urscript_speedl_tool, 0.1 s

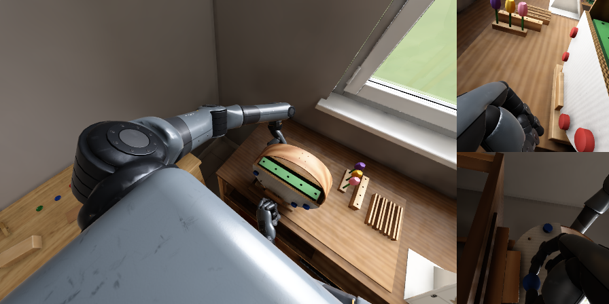R 193 657 150, 72 37 59, -44 -40 80, 9, tips 17 27 107, 25 62 109, 6 44 66, -13 41 58. L 214 651 385, -45 71 -55, -89 -41 20, 0, tips 24 -44 81, 24 -48 124, 6 -44 75, -13 -40 67. Base. Head 40 58. Camera 735, 0 84 54, 100 0 0

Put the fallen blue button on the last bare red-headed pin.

speedl(in_tool([0.054, 0.206, -0.004, -0.64, -0.52, -0.62]), a=5) # right
rq_move(255) # right
set_thumb([0.000, 0.000, 0.000]) # right
set_index([0.000, 0.000, 0.000]) # right
set_middle([0.000, 0.000, 0.000]) # right
set_ring([0.000, 0.000, 0.000]) # right
speedl(in_tool([0.025, -0.052, 0.005, -0.07, -0.01, 0.03]), a=5) # left
rq_move(255) # left
set_thumb([0.000, 0.000, 0.000]) # left
set_index([0.000, 0.000, 0.000]) # left
set_middle([0.000, 0.000, 0.000]) # left
set_ring([0.000, 0.000, 0.000]) # left
set_base([0.000, 0.000, 0.00])
set_head([0.00, 0.00])
